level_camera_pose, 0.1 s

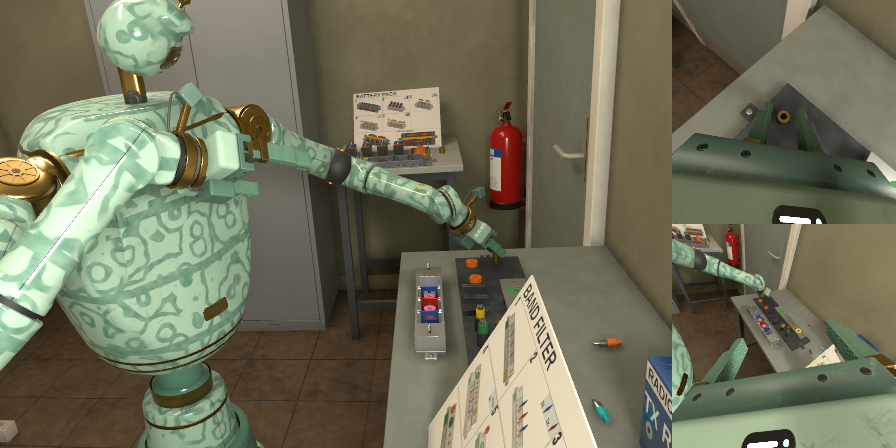R -104 192 757, 70 36 62, 71 -43 -56, 110. L 344 576 1309, 65 72 26, 37 0 -93, 32. Camera 1469, -3 34 94, 100 10 0
R474548439570536562571457444110 L586644577565572526537500407032

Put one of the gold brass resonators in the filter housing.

L586644577565572526537500407011
